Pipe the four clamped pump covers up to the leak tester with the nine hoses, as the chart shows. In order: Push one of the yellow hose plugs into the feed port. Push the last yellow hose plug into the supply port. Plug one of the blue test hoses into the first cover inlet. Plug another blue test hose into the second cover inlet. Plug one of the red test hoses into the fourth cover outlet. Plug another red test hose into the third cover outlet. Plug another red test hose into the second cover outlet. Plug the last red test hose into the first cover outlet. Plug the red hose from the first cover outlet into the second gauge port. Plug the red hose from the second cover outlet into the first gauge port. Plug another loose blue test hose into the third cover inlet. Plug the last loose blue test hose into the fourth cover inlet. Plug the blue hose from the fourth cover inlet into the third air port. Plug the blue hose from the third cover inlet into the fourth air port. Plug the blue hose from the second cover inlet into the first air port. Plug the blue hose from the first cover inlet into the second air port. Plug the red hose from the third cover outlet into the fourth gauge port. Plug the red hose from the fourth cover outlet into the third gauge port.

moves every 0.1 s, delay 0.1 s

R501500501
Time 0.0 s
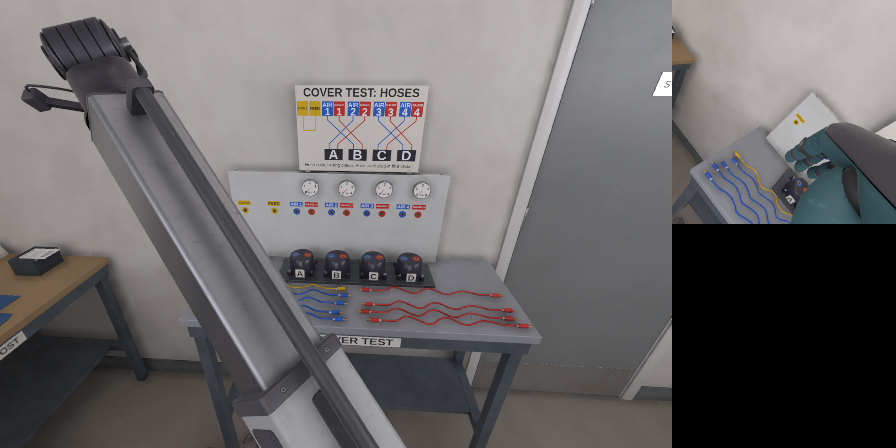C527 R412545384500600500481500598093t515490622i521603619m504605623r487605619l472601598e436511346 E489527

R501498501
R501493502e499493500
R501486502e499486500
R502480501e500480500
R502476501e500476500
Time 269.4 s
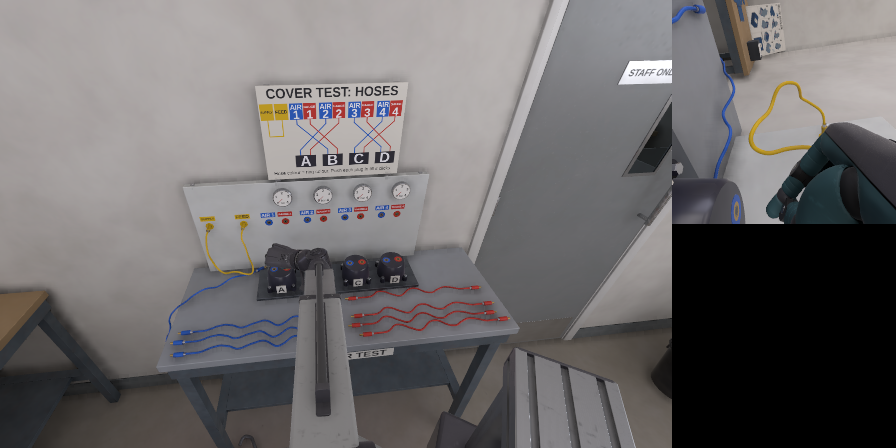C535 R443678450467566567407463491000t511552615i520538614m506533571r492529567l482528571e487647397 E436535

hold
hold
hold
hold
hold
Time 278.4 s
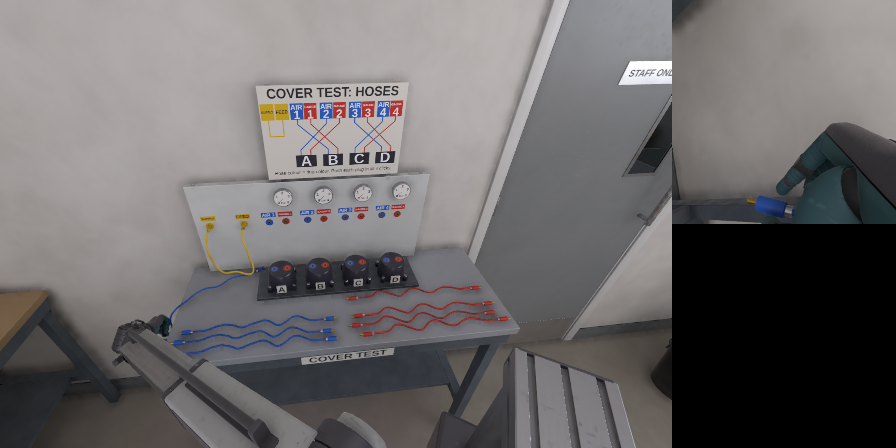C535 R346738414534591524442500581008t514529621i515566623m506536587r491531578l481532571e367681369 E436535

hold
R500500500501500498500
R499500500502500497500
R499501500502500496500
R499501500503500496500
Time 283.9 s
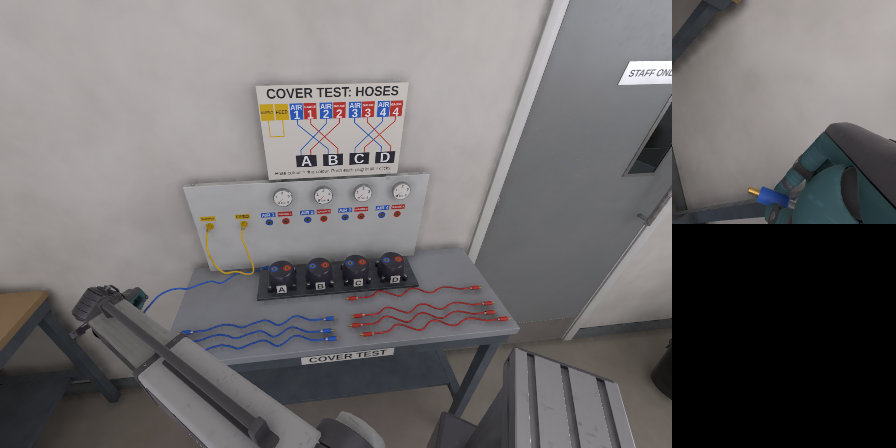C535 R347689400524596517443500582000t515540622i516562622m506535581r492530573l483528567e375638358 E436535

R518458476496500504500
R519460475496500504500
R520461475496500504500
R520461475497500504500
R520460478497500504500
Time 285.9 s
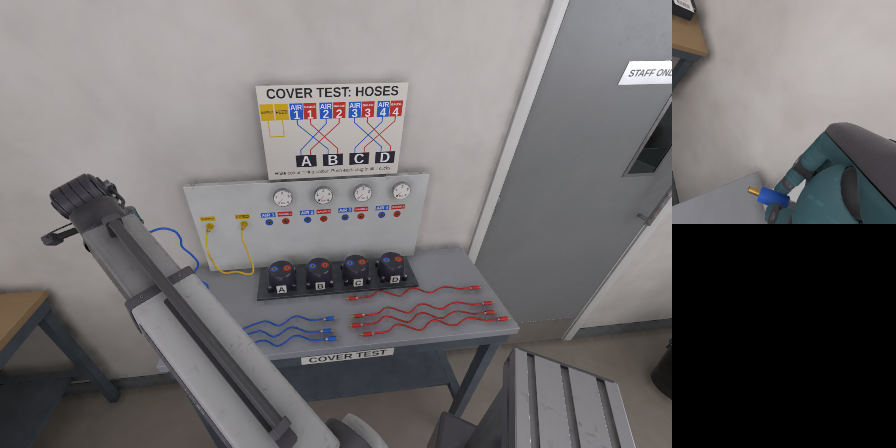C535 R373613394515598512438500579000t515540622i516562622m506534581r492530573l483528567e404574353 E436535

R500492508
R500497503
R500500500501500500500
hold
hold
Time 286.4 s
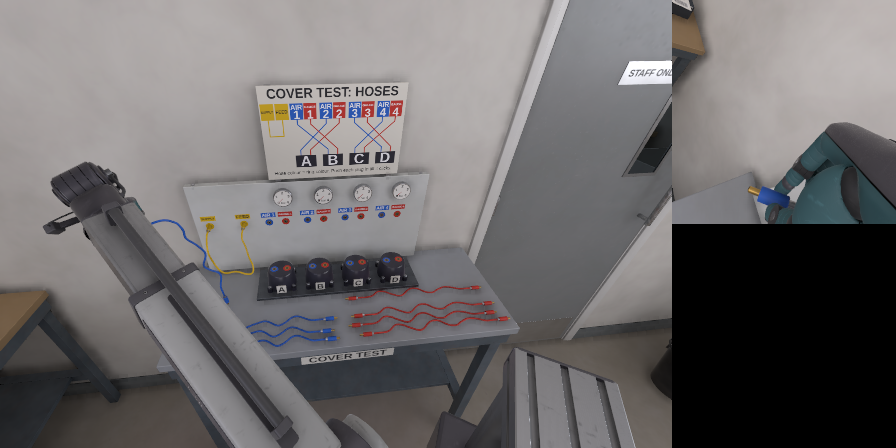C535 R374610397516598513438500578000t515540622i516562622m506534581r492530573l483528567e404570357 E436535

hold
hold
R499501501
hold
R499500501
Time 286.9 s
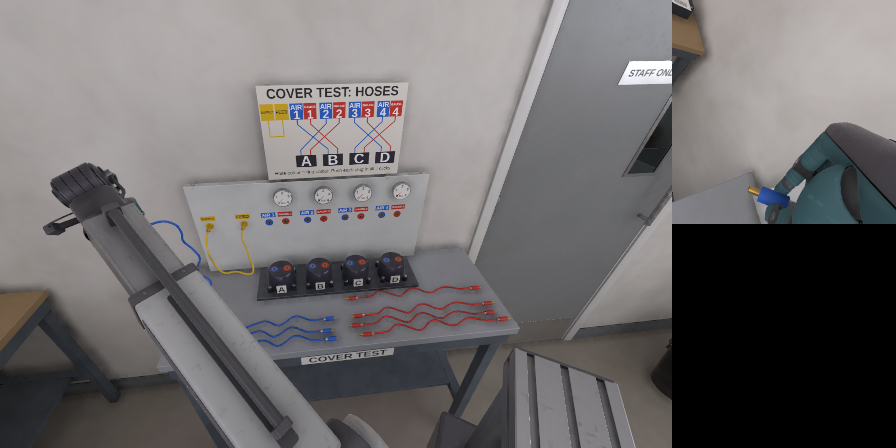C535 R374611397516598513438500578000t515540622i516562622m506534581r492530573l483528567e404571357 E436535

R499500501
R499500501
hold
hold
hold
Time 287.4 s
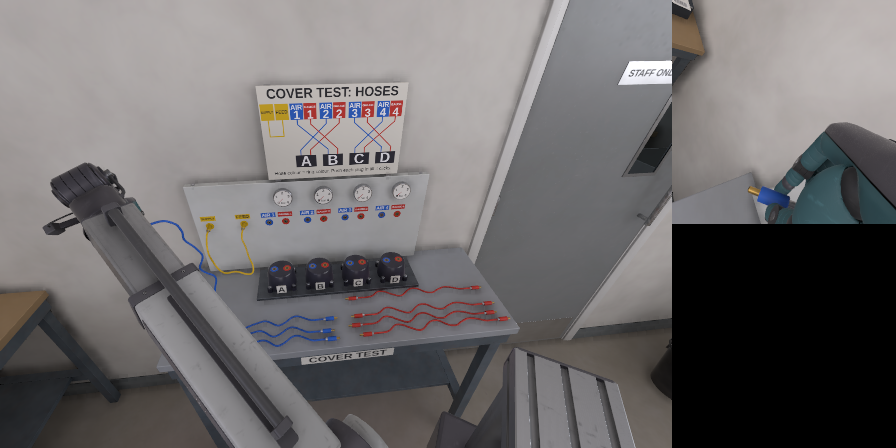C535 R373611397516598513438500578000t515540622i516562622m506534581r492530573l483528567e403571357 E436535

hold
hold
hold
hold
hold
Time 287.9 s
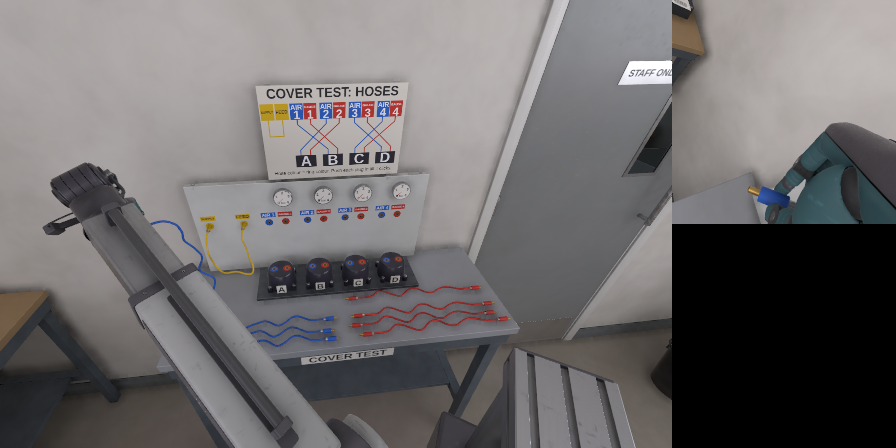C535 R373611397516598513438500578000t515540622i516562622m506534581r492530573l483528567e403571357 E436535

hold
hold
hold
hold
hold
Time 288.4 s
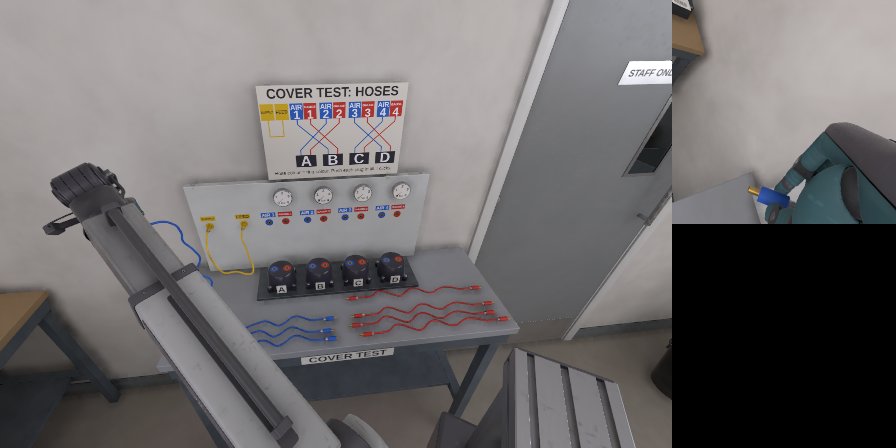C535 R373611397516598513438500578000t515540622i516562622m506534581r492530573l483528567e403571357 E436535

hold
hold
hold
hold
hold
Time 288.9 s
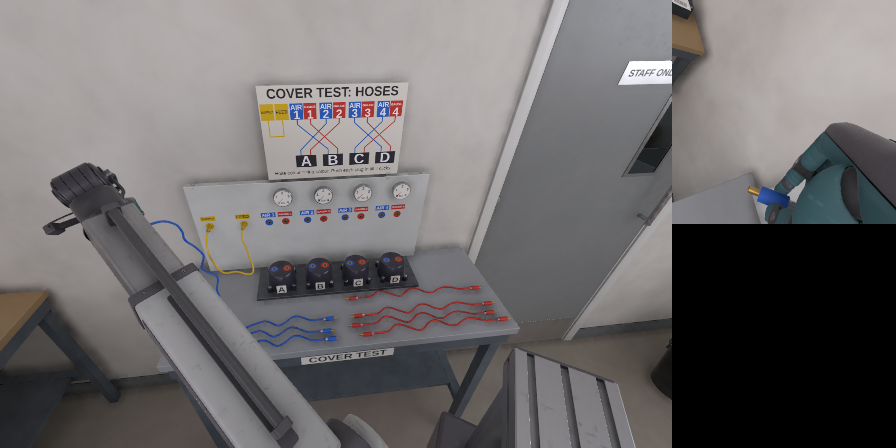C535 R373611397516598513438500578000t515540622i516562622m506534581r492530573l483528567e403571357 E436535

hold
hold
hold
hold
hold
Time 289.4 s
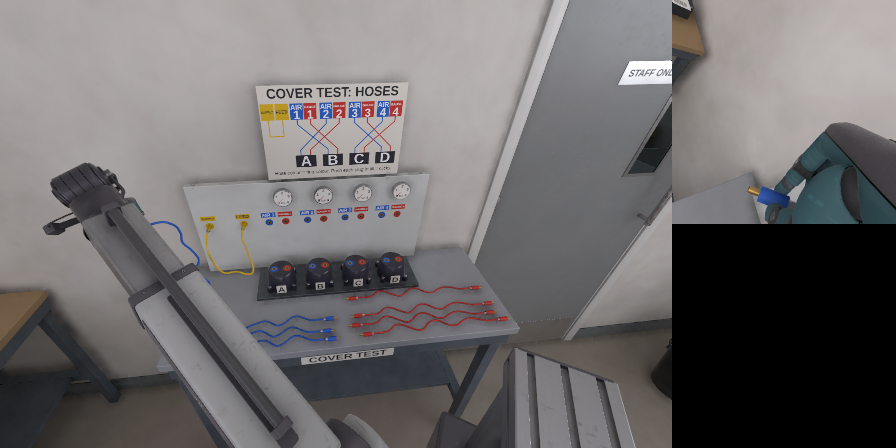C535 R373611397516598513438500578000t515540622i516562622m506534581r492530573l483528567e403571357 E436535

hold
hold
hold
hold
hold
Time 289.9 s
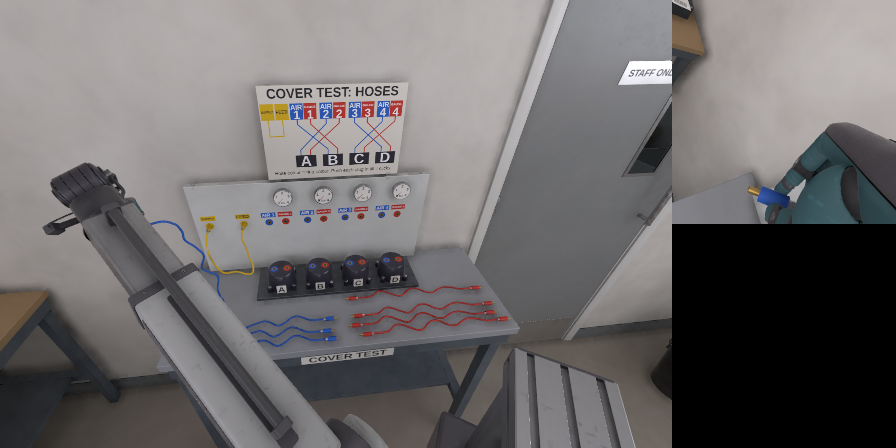C535 R373611397516598513438500578000t515540622i516562622m506534581r492530573l483528567e403571357 E436535

hold
hold
hold
hold
hold
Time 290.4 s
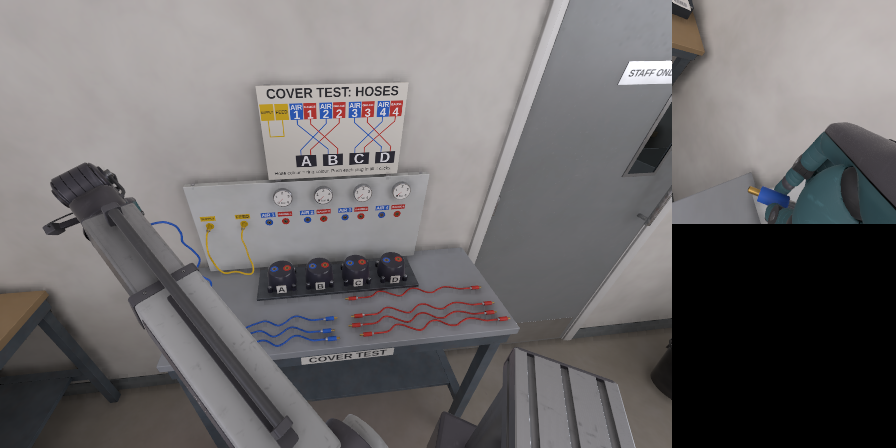C535 R373611397516598513438500578000t515540622i516562622m506534581r492530573l483528567e403571357 E436535

R492497498
R484495495
R480494493
R479495493
R479497492500499499500
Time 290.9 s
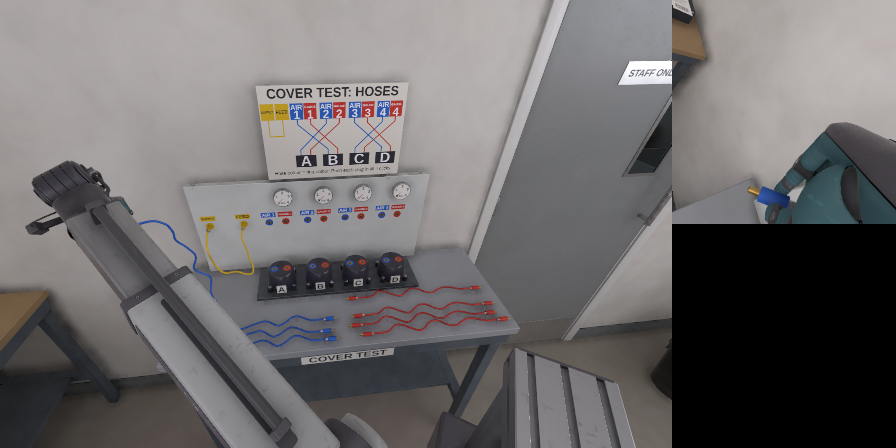C535 R368609395516598513438500578000t515540622i516562622m506534581r492530573l483528567e399569355 E436535

R481502492501498498500
R489511493502498497500
R497518495502497497500
R505520498502497496500
R511520501503497496500
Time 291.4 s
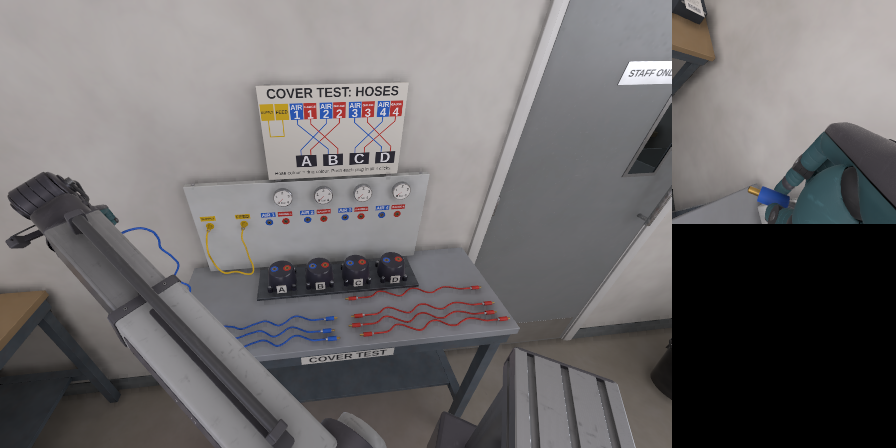C535 R362613391520597516435501576000t515540622i516562622m506534581r492530573l483528567e392572352 E436535

R519520504504497496500
R527520506505497496500
R532520508505498495500
R534519509505499495500
R534518509505498495500
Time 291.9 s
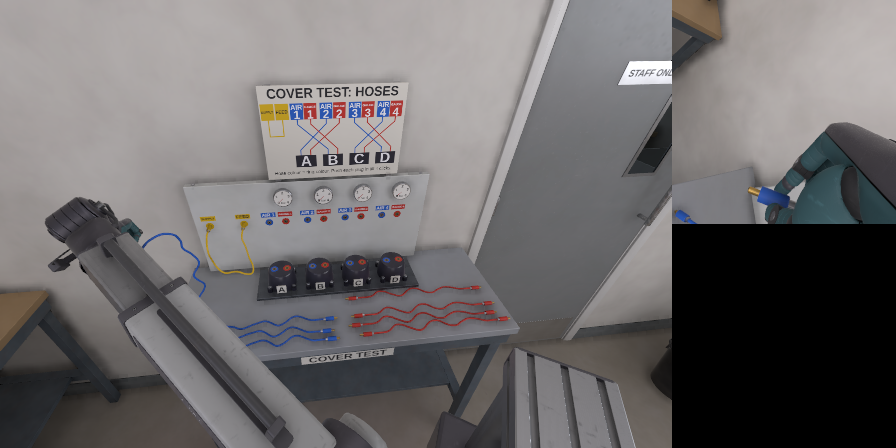C535 R375624394527593525431500573000t515540622i516562622m506534581r492530573l483528567e401582350 E436535

R535518510506497495500
R535518512506496495500
R536518514506494495500
R535518518506491495500
R534517523506489495500
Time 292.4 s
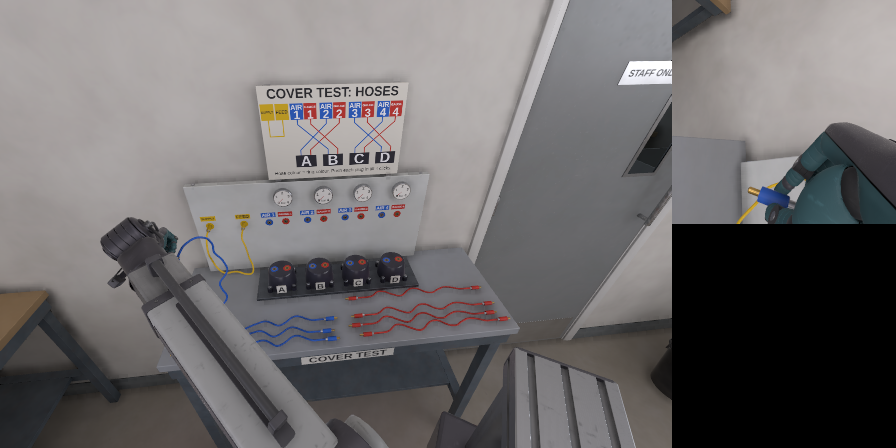C535 R394633401532587537426499567000t515540622i516562622m506534581r492530573l483528567e417593350 E436535

R530516529507490494500
R526515533507491494500
R523514535507491495500
R522513536507492495500
R524515534506491494500
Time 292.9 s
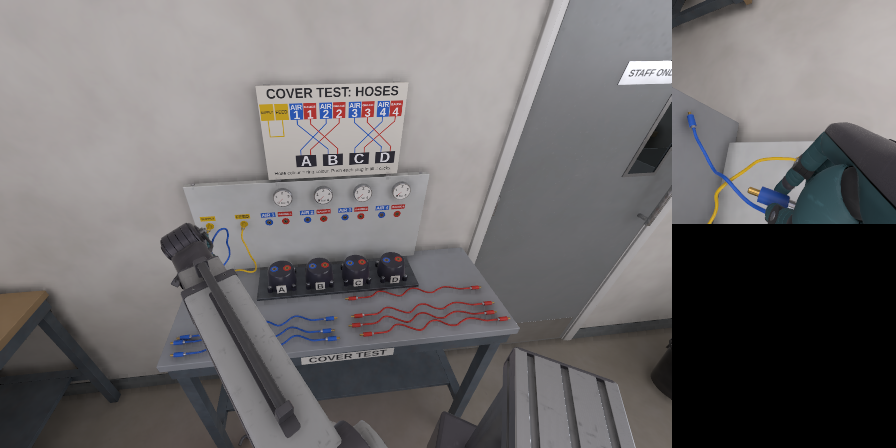C535 R409641417531579553415499552000t515540622i516562622m506534581r492530573l483528567e432603358 E436535

R525516531504490495500
R527515523502488496500
R528513515501487497500
R529513510501487497500
R529514509501487498500
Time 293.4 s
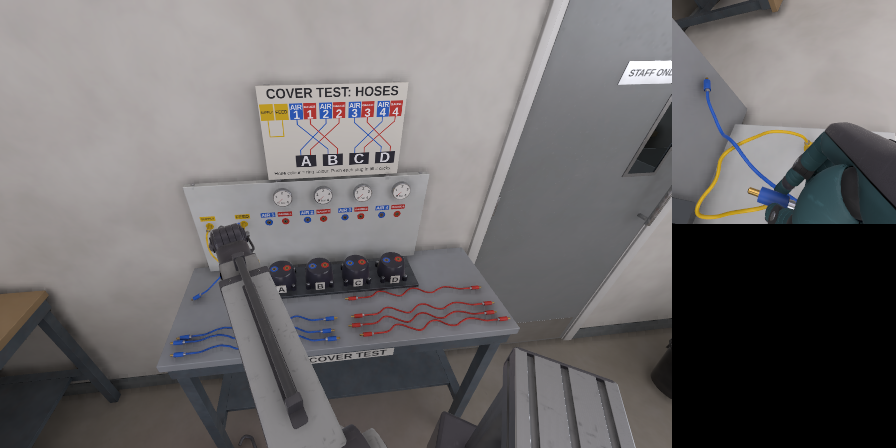C535 R421648429526574562407503536000t515540622i516562622m506534581r492530573l483528567e447610369 E436535

R525518509502487499500
R520521509503487499500
R518521511505487499500
R517519514506488500500
R516517518507490501500
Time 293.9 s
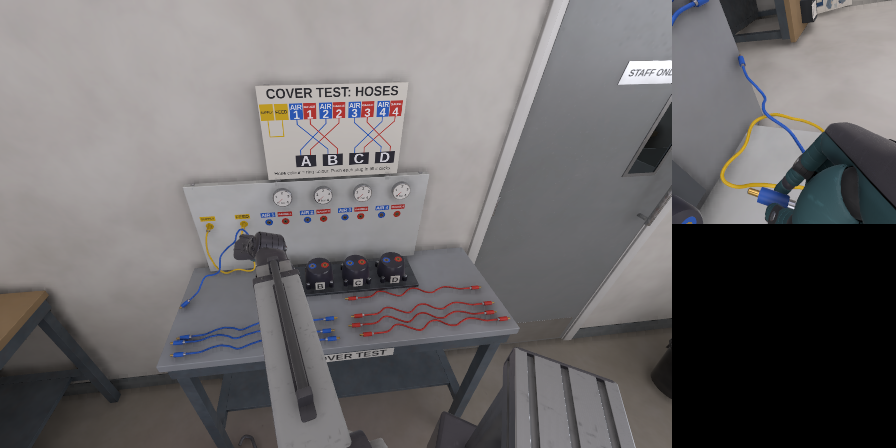C535 R435658435510570571401504511000t515540622i516562622m506534581r492530573l483528567e463619375 E436535

R515516521508491502500
R513514521509492502500
R512512520510493501500
R508509515510494501500
R504509511509495501500
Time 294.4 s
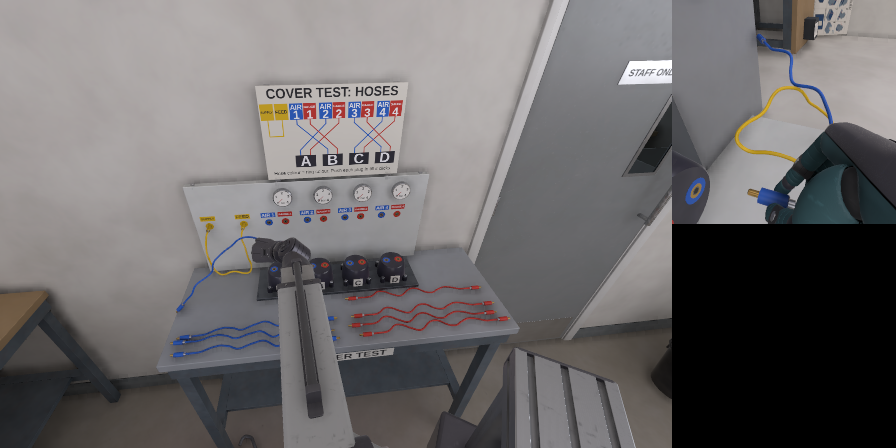C535 R442665446497557582400500496000t515540622i516562622m506534581r492530573l483528567e475630383 E436535

R500514508507496500500
R499520507506497500500
R498521506504497500500
R499518505503498500500
R499510503
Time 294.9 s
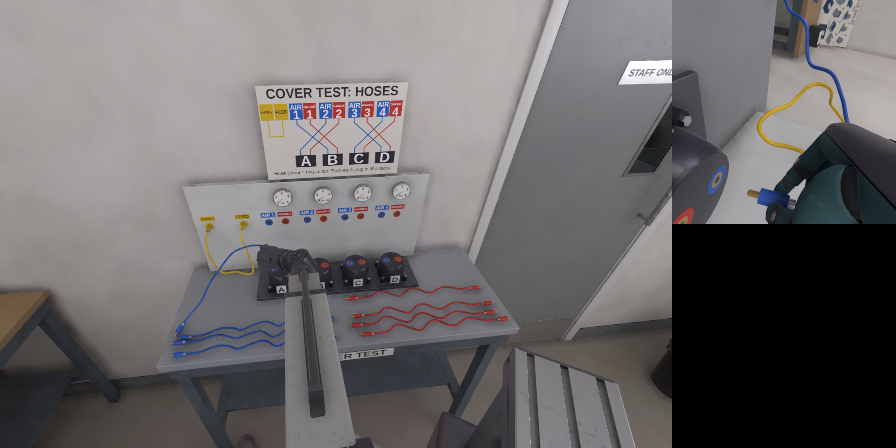C535 R442673450491548587401500489000t515540622i517562622m506534581r492530573l483528567e478640386 E436535

hold
hold
hold
hold
R498500500
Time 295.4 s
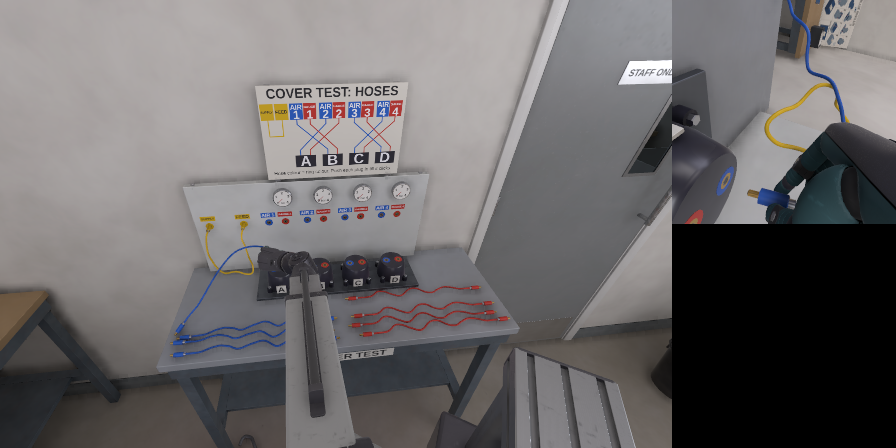C535 R442674450490547588401500489000t515540622i517562622m506534581r492530573l483528567e478643387 E436535

R498500499
hold
hold
hold
hold
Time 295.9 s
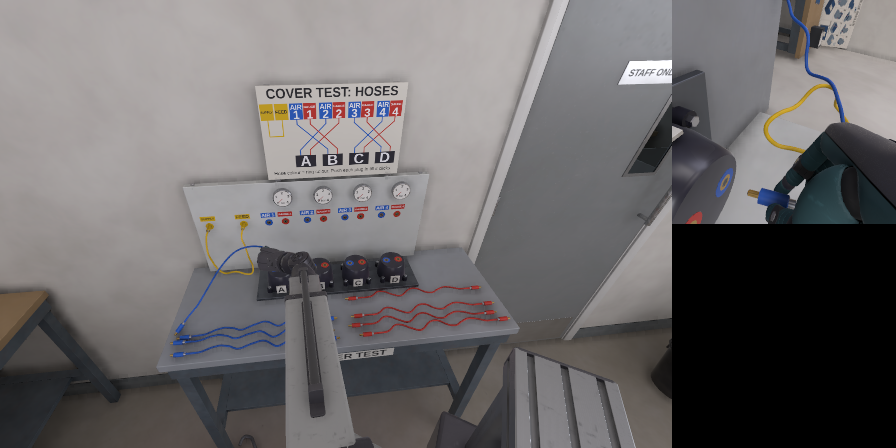C535 R442674450490547588401500489000t515540622i517562622m506534581r492530573l483528567e478643387 E436535

R499503501499500501500
R500506501497500503500
R500507501497500503500
R500507501497500503500
R500507501496499503500
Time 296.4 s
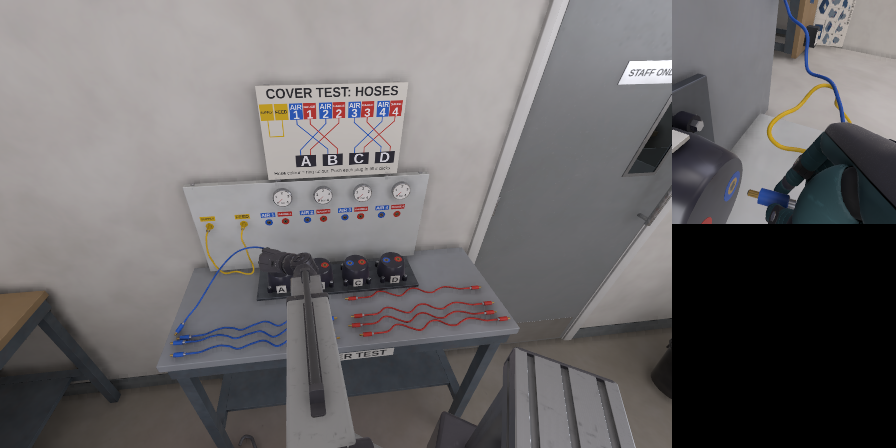C535 R442677450489549586401497489000t515540622i517562622m506534581r492530573l483528567e479644388 E436535

R500507501496499502500
R500507501497500502500
R499507500
R499506500499500501500
R499505500
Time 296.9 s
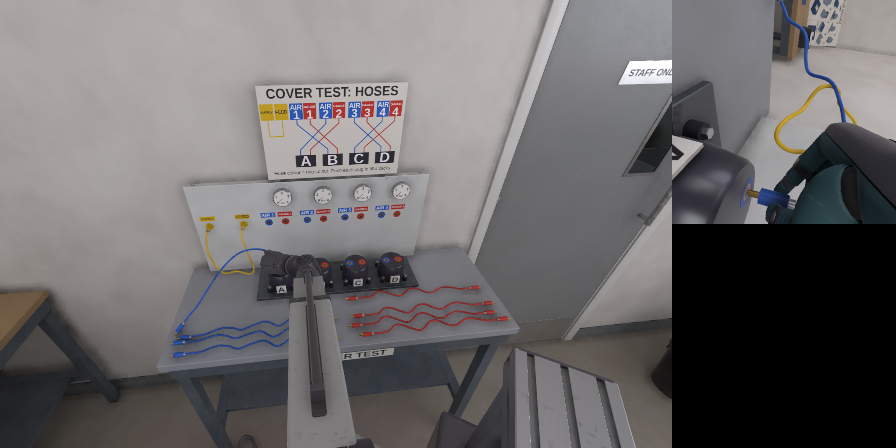C535 R443681451486553584401492489000t515540622i517562622m506534581r492530573l483528567e480647390 E436535

hold
hold
hold
R499503501
R499504501
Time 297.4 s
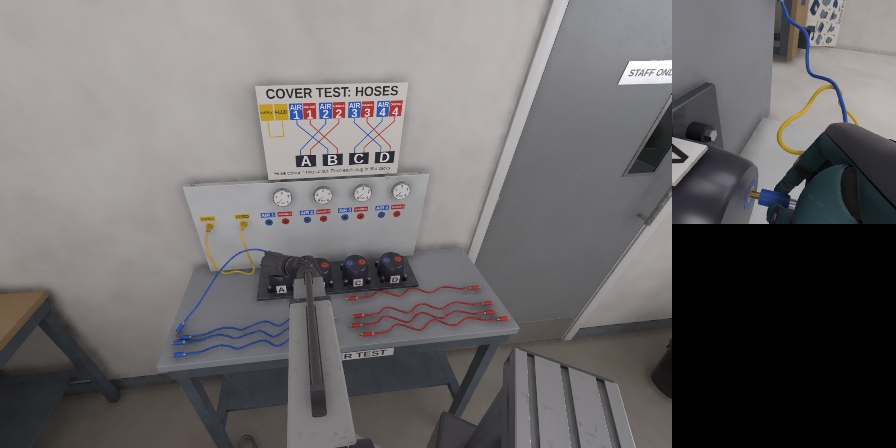C535 R443681451486554583401491489000t514540621i516562622m506534580r492530573l483528567e480648390 E436535

R499505501
R500505501
R500506501
R500505501
R500505502
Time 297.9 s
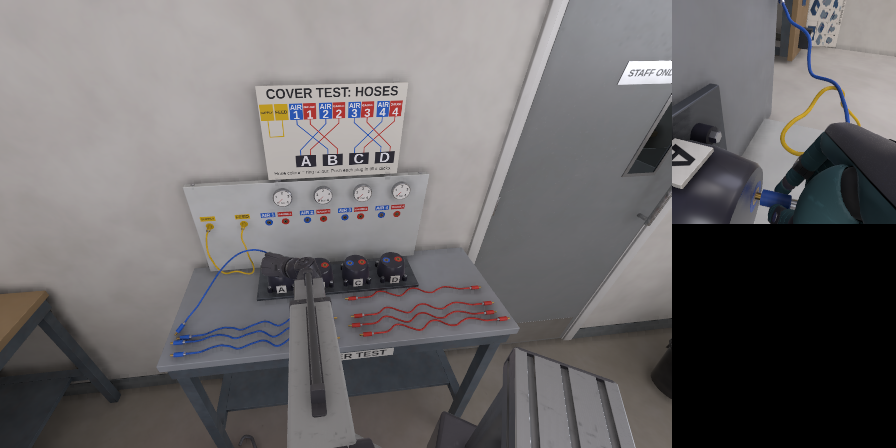C535 R443683451486553583401491489000t513540621i516562622m506535580r492530573l483528567e480649390 E436535

hold
hold
hold
hold
Rt504517493i503482495r500500499l500500502
R500503502t501500500i500499500r500500501l501500500
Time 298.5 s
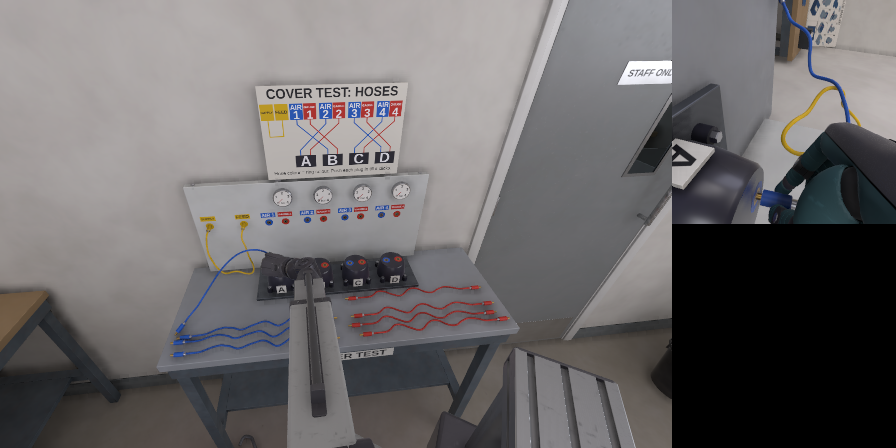C535 R442683451486553583401491489000t512540621i516562622m506535580r492530573l483528567e480650391 E436535

R500502502t500499500i500501500r499500500l501500500
Rr500500499l500500499
R500500501t500500499i500501500r500500499
Rt500499500
R500498497t500495499i499504500l501500500
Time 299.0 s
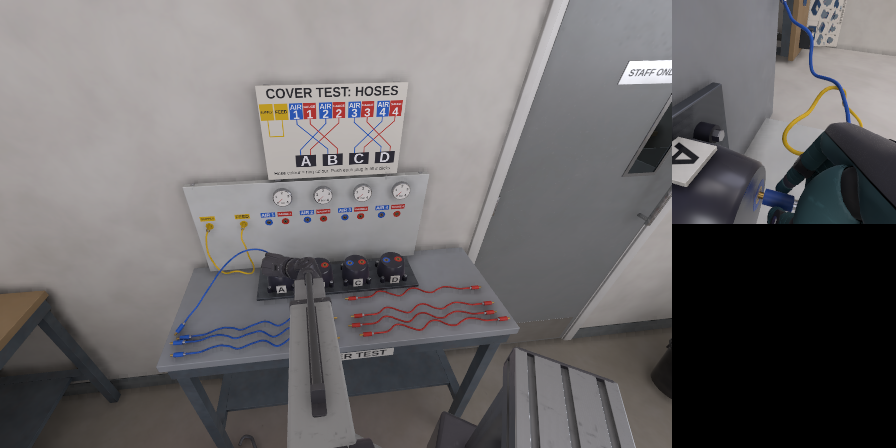C535 R443683451486554583401492489000t512538621i516565623m506534580r492530573l482528567e481649390 E436535

R500497494t501490500i499506500m500501503r499501502l501502501
R500496488t502491500i499507500r499501503l500503503
R500495484t502494501i500502500m500501503l500503503
R500494483i500499500m500501503r500501503
R500494484i500497500m500501503l500502502
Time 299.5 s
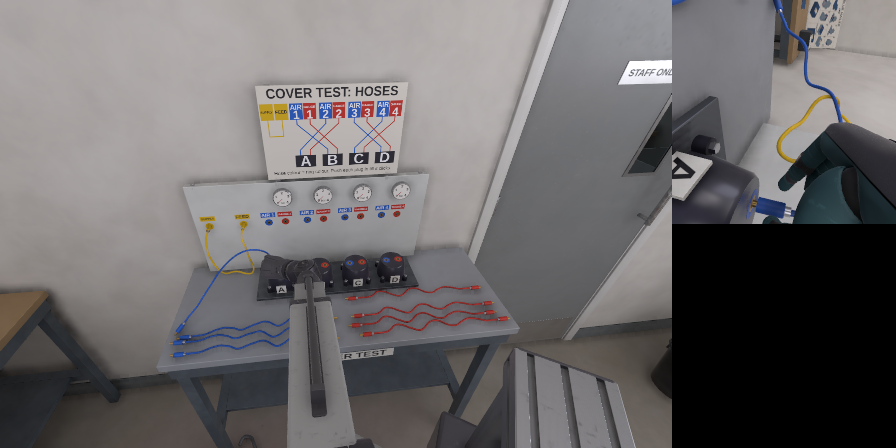C535 R443682446486554583401492489010t514529621i515571623m506535583r491531576l482530569e481648386 E436535

R500497490t501500500i500497500l501501500
Rm500501502l501501500
Rl501501500
Rm500500501l500501501
Rt506498500i504501500m500496504r499497505l502498503
Ri506502500m500501508r499502510l502499504
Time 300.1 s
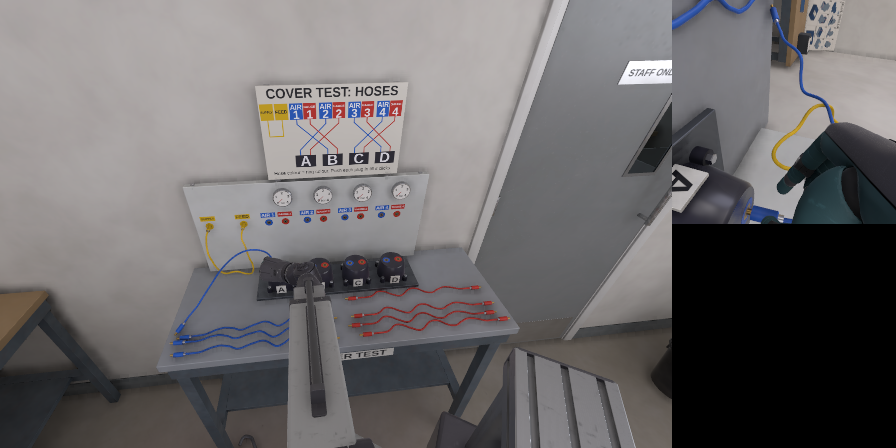C535 R444680442486554583401492489009t515528622i515567623m506536587r492532578l482532570e481646381 E436535

Ri505500500m499512515r498510516l499505511
Rm499513515r498511516l496508513
Ri501499500m499515514r498513514l496509513
Rm500517512r499515513l497509510
Rm499517511r499517512l499507508
